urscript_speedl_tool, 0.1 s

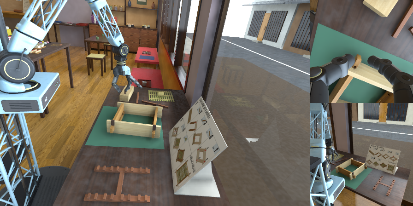R -183 516 1207, 6 100 2, 92 -6 39, 24, tips 0 -25 176, 30 125 157, 0 22 178, -30 125 157. Camera 663, 4 45 89, 100 -9 0

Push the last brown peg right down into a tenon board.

speedl(in_tool([0.223, 0.069, 0.015, 0.00, -0.14, 0.81]), a=5)
rq_move(216)
set_thumb([0.000, 0.000, 0.000])
set_index([0.000, 0.000, 0.000])
set_middle([0.000, 0.000, 0.000])
set_ring([0.000, 0.000, 0.000])
